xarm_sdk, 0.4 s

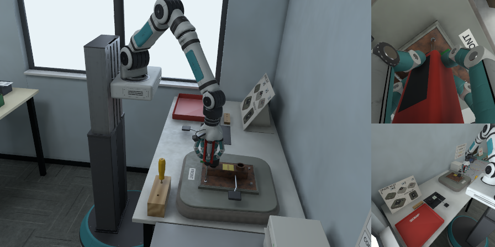R 449 -383 225, 0 -2 -100, 2 100 -2, 39, tips 0 -28 146, 26 -7 145, 14 23 145, -14 23 145, -25 -7 146. Base. Camera 404 -1528 948, -4 89 -45, 100 8 5
arm.set_servo_cartesian([448.8, -382.5, 225.1, -179.0, -0.1, 178.9])
arm.set_gripper_position(207)
arm.move_thumb(0.0, -28.3, 145.9)
arm.move_index(25.6, -7.2, 145.4)
arm.move_middle(14.0, 22.8, 144.7)
arm.move_ring(-14.4, 22.6, 145.3)
arm.move_little(-25.3, -7.3, 145.6)
base.move(0.0, 0.0, 0.0)

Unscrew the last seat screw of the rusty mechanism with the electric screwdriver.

arm.set_servo_cartesian([447.4, -381.3, 216.9, -179.1, -0.1, 178.9])
arm.set_gripper_position(128)
arm.move_thumb(0.0, 3.7, 126.5)
arm.move_index(-14.3, 4.1, 115.7)
arm.move_middle(-7.0, -10.8, 117.0)
arm.move_ring(7.9, -10.9, 116.5)
arm.move_little(13.8, 4.3, 116.5)
